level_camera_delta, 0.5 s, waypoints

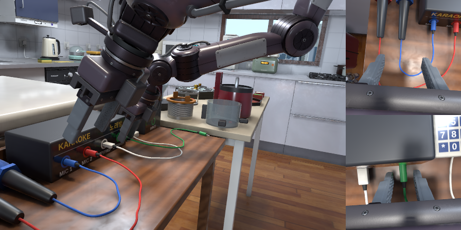R -114 237 706, -38 91 16, 39 0 92, 32. L -125 127 403, -46 87 19, 39 0 92, 60. Base. Camera 283, 2 23 97, 100 -7 0

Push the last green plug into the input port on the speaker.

R556468503484501461492 L500500500500501500500 B500500500
